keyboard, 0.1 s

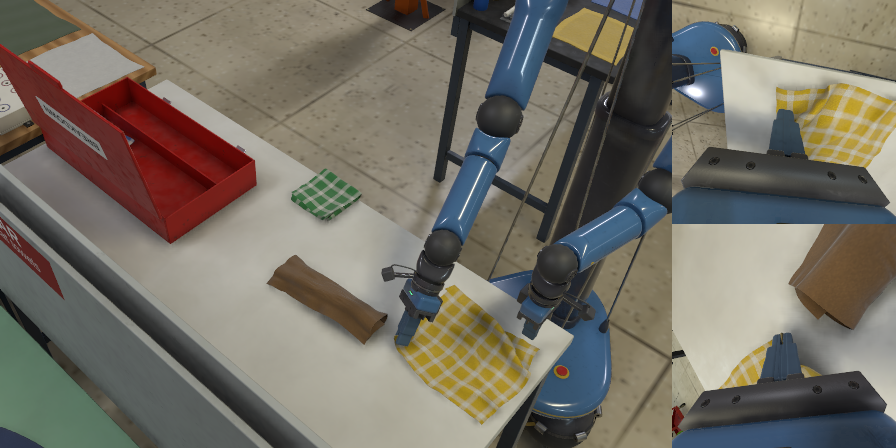R 178 1281 888, -33 83 -44, -22 39 89, 2. L 449 1245 886, 0 100 0, -68 0 -74, 0. Base. Camera 1305, 2 72 69, 100 -3 0

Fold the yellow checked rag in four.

L> d2 f10 s2
